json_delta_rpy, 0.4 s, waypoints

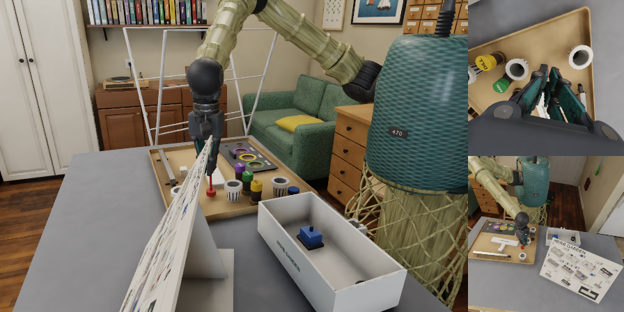R 788 -193 969, 0 0 -100, 64 -77 0, 6. Base. Camera 1183 454 1317, -55 -74 -39, -80 59 0

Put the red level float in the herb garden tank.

{"arm": {"position": {"x": -2.5, "y": 35.0, "z": 61.2}, "rotation": {"roll": 0.0, "pitch": -0.1, "yaw": 0.0}, "grip": 0.00}, "base": {"forward": 0.2, "left": 0.0, "turn_left": 0.0}}
